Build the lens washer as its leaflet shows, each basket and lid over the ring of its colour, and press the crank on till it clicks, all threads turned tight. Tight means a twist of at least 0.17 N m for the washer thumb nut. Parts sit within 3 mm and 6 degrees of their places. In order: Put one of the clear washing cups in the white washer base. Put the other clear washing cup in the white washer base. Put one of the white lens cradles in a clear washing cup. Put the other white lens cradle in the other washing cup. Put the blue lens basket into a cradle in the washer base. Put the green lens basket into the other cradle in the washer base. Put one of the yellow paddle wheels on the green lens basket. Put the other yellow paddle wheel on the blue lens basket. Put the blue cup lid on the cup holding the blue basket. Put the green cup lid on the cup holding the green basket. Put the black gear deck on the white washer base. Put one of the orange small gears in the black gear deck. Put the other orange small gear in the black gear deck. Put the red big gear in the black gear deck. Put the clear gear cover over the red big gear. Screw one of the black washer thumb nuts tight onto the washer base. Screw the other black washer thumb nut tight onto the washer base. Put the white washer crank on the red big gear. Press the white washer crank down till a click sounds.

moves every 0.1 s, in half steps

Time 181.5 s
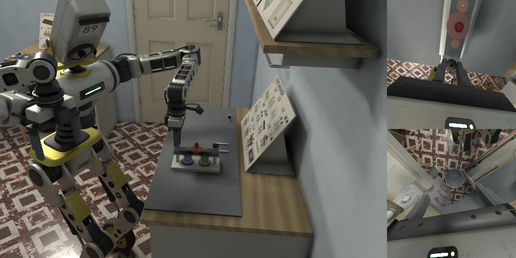C530 R415617429500600500549500587110e346578411 L488668515500600500478500403024e499602586

L500502500500608500500e500500500
L500500500500608500500
L500500500500606500500
L500500500501606499500
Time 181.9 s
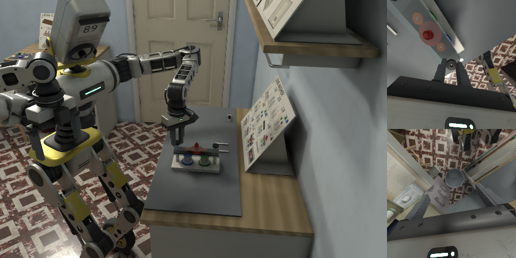C530 R415617429500600500549500587110e346578411 L488668515500600500413500450024e499603586

L500500500501608499500e500498497
L499500499500608500500
L499502499500608500500
L499500499500608500500
